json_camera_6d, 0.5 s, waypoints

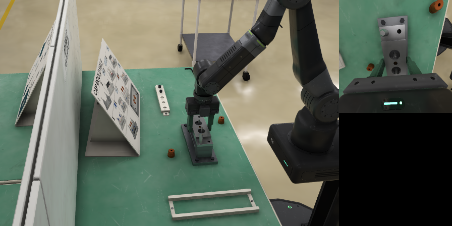R 110 53 1421, -4 83 56, 99 -5 15, 60. Base. Camera 917, 4 -83 -56
{"arm": {"position": [0.110, 0.053, 1.421], "rotation": [-0.159, -0.559, 0.814, 0.986, -0.054, 0.155], "gripper": 0.060}, "base": [0.000, 0.000, 0.000]}

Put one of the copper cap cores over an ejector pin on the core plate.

{"arm": {"position": [0.110, 0.040, 1.411], "rotation": [-0.161, -0.559, 0.813, 0.986, -0.053, 0.159], "gripper": 0.066}, "base": [0.000, 0.000, 0.000]}
